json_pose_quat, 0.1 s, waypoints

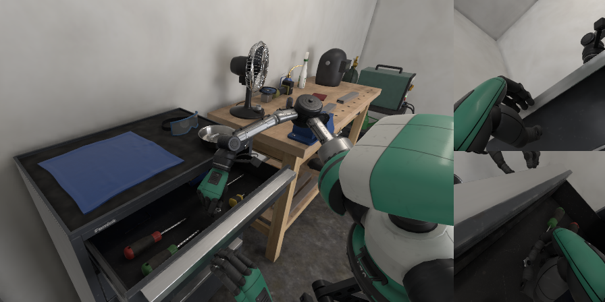R 496 -243 850, -1 -1 -100, 51 86 -1, 4, tips 18 33 106, 19 60 108, 7 45 65, -10 42 57, -22 41 52. L 486 -34 893, 71 -69 -17, -12 12 -99, 36, tips 15 -22 125, 21 -72 125, 4 -72 126, -13 -73 122, -27 -75 109. Camera 523 317 1398, -8 -86 -50, -100 7 4
{"right": {"position": [0.496, -0.243, 0.850], "rotation": [0.004, -0.263, -0.965, 0.004], "gripper": 0.004, "thumb": [0.018, 0.033, 0.106], "index": [0.019, 0.060, 0.108], "middle": [0.007, 0.045, 0.065], "ring": [-0.010, 0.042, 0.057], "little": [-0.022, 0.041, 0.052]}, "left": {"position": [0.486, -0.034, 0.893], "rotation": [0.251, -0.296, 0.704, -0.595], "gripper": 0.036, "thumb": [0.015, -0.022, 0.125], "index": [0.021, -0.072, 0.125], "middle": [0.004, -0.072, 0.126], "ring": [-0.013, -0.073, 0.122], "little": [-0.027, -0.075, 0.109]}}

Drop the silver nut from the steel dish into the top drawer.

{"right": {"position": [0.496, -0.243, 0.846], "rotation": [0.001, -0.257, -0.966, 0.002], "gripper": 0.000, "thumb": [0.018, 0.035, 0.105], "index": [0.019, 0.056, 0.106], "ring": [-0.010, 0.041, 0.059], "little": [-0.021, 0.040, 0.053]}, "left": {"position": [0.486, -0.035, 0.894], "rotation": [0.249, -0.293, 0.704, -0.597], "gripper": 0.035, "index": [0.021, -0.073, 0.125], "ring": [-0.012, -0.073, 0.122], "little": [-0.028, -0.076, 0.109]}}
